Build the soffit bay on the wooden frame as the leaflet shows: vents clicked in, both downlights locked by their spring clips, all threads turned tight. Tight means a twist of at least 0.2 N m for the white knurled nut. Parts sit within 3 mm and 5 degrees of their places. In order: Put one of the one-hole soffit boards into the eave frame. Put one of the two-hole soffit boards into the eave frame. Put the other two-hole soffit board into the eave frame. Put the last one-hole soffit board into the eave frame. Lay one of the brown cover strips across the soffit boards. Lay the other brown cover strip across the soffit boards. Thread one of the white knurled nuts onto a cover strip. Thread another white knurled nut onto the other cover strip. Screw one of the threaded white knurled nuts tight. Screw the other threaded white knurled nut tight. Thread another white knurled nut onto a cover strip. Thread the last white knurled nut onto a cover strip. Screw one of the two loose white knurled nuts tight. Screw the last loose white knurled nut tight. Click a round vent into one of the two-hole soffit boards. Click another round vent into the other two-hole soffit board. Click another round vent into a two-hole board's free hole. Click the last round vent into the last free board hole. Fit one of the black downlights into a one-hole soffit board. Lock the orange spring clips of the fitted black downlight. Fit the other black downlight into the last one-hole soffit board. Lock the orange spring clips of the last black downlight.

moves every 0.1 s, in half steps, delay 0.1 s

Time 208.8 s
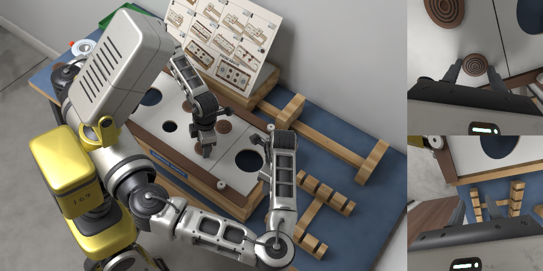C554 R557797422500600500557500582045e547748350 L509814465500600500528500404075e468748523

L500496500
L500480500
L497464503
L482462520
L463470538
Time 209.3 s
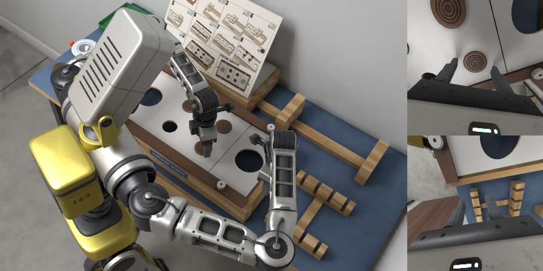C554 R557797421500600500557500582045e547748350 L509808466500600500528500404075e465745525

L445482558e437482548
L433494571
L427500578
L425502579
L425504579
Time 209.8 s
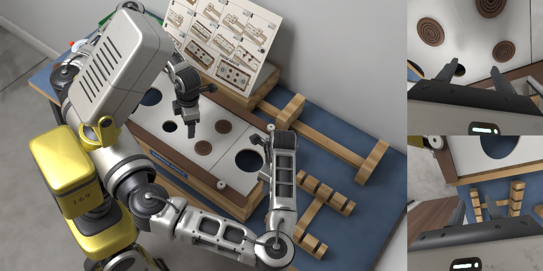C554 R557797422500600500557500582045e547748350 L492805483500600500528500404075e442743539

L425504579
L425502579
L425502579
L427502578
L427502578
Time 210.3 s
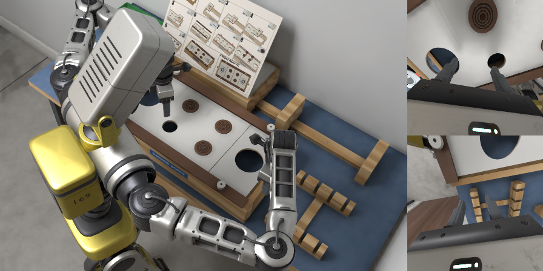C554 R557797422500600500557500582045e547748350 L472806504500600500528500404075e408746544

L425502577
L422502576
L418502571
L415504563
L410504556e400514436
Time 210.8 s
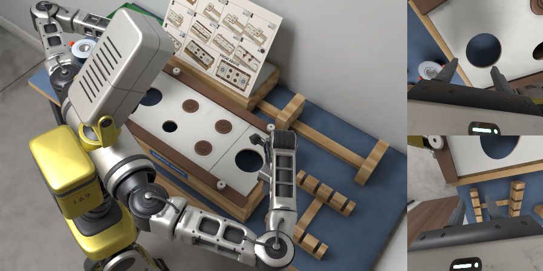C554 R557797422500600500557500582045e547748350 L451807524500600500528500404075e377749533

L407504553e410522430
L406506552e416518428
L406508552e431512428
L406512550e443508432
L408516551e451508435
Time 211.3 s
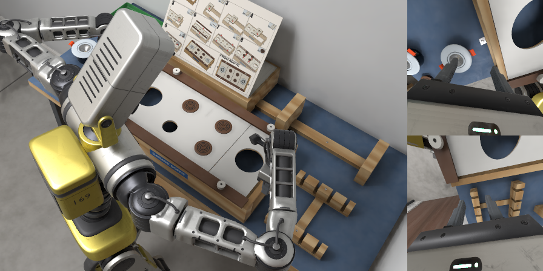C554 R557797422500600500557500582045e547748350 L425808539500600500528500404075e355753514

L406520552e463504444
L408522551e470506450
L408520551
L408520551
L408520551e489502477
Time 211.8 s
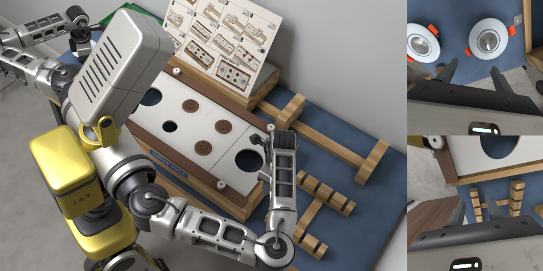C554 R557797422500600500557500582045e547748350 L400814552500600500528500404075e348754502

L407522549e494508485
L408524551e497504493
L413528547e499502498
L431540538e503504507
L454550526e506512510
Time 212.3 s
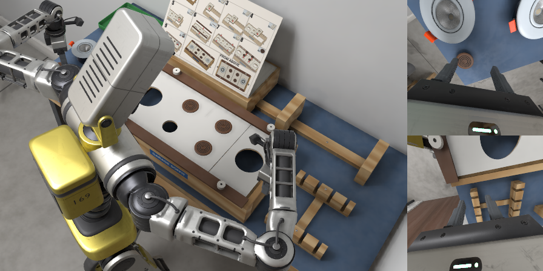C554 R557797422500600500557500582045e547748350 L376821565500600500528500404075e347755500

L477550513
L493540505
L500526500
L503512501
L500506500
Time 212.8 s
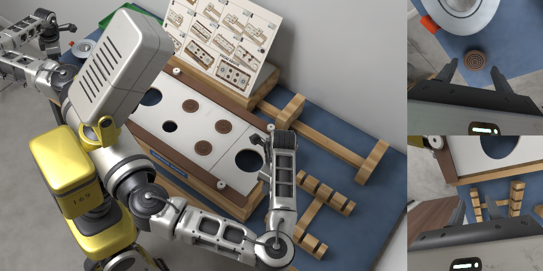C554 R557797422500600500557500582045e547748350 L371831568500600500528500404075e349757502

hold
hold
hold
hold
L500510500
L500518500
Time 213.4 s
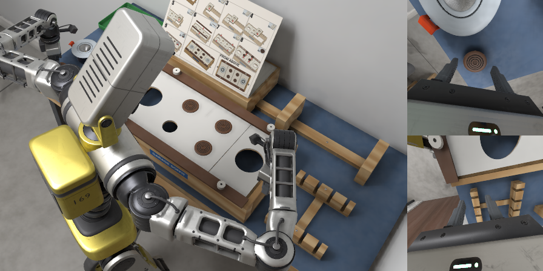C554 R557797422500600500557500582045e547748350 L371832568500600500528500404075e349757502

L501518502
L501516502
L500510500
L500506500500500500467
L500502500
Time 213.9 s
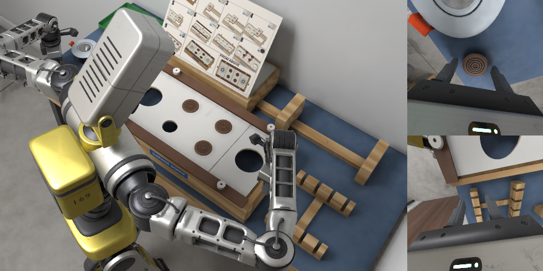C554 R557797422500600500557500582045e547748350 L371836568500600500528500404056e349757503

L500498500
hold
hold
hold
L500478500
L502454499e494494490
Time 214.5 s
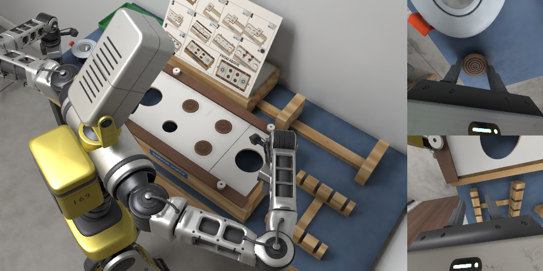C554 R557797422500600500557500582045e547748350 L371835568500600500528500404056e349757503

L507428495e491494482
L517414489
L543424477
L567444463499500503500
L585462454e501494504
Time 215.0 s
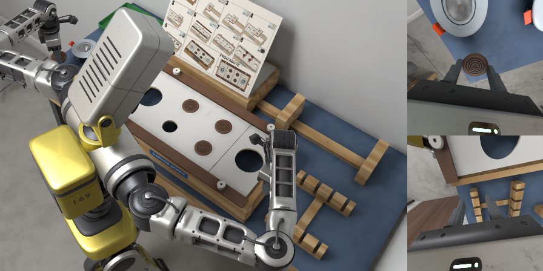C554 R557797422500600500557500582045e547748350 L378816564499600501528501404056e347753499

L592472449498500501500e504498509
L594476448498500501500e510502520
L594480448497500503500e514496531
L594480450e520494540
L594480448e526496546
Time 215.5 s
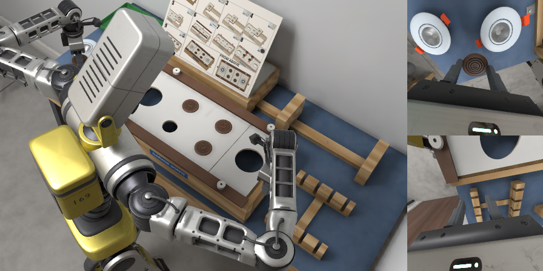C554 R557797422500600500557500582045e547748351 L403809551497600500528501404056e350752506

L594478448499500503500e534498555
L594480448e541496561
L594484448499500503500e552494568
L594486448
L594490448498500501500
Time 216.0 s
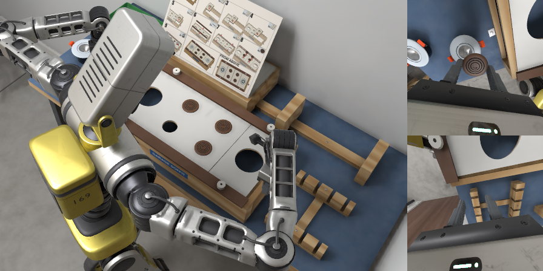C554 R557797422500600500557500582045e547748351 L428804537494600499528501404056e363751523

L594494448496500501500
L592496445499500503500
L590496439499500503500
L583496431
L576496425498500501500
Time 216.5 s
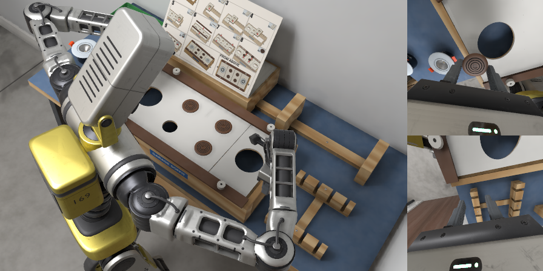C554 R557797422500600500557500582045e547748351 L453802521492600498527500404056e390747540

L569496417499500503500
L565496413e621482517
L561496410e621482507
L560496412498498501500e621488496
L554500419497500503500
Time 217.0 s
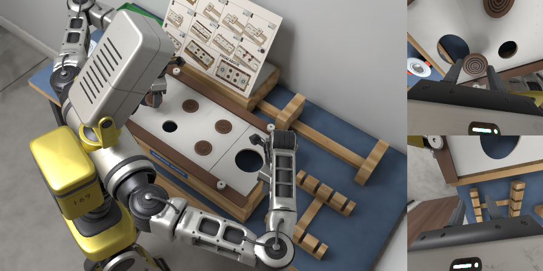C554 R557797422500600500557500582045e547748351 L471801498490599498527501404056e423744544

L548506430
L530510456
L512514482
L503512497
L502508499
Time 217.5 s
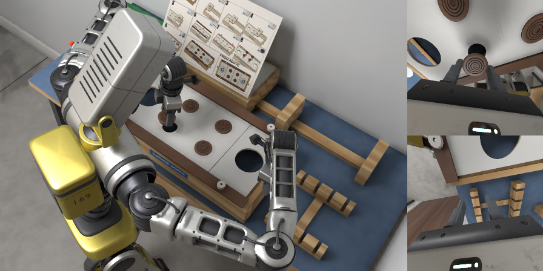C554 R557797422500600500557500582045e547748351 L479804486488599497527500404056e437745541

L502504499
hold
L500502500
hold
hold
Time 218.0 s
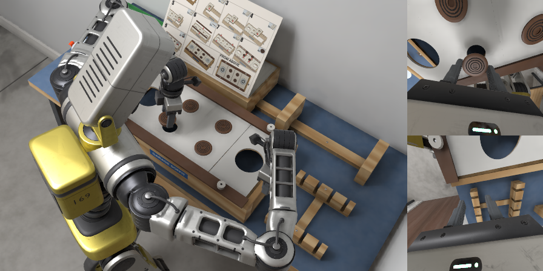C554 R557797422500600500557500582045e547748350 L480804485488599497527500404056e438745541

hold
L505522502
L510544503
L508540503
L504524500
